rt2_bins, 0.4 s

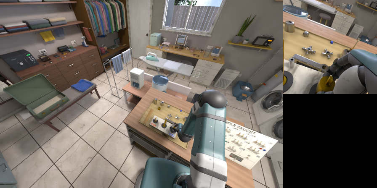R 480 28 84, 14 31 -94, 91 -42 -1, 27, tips 16 24 124, 24 65 125, 6 66 126. Base. Camera 16 199 941, 66 22 -71, 32 -95 0

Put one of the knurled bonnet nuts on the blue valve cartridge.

0 128 130 128 128 128 128 224 128 128 128 128 128 128 128 128 128 128 128 128
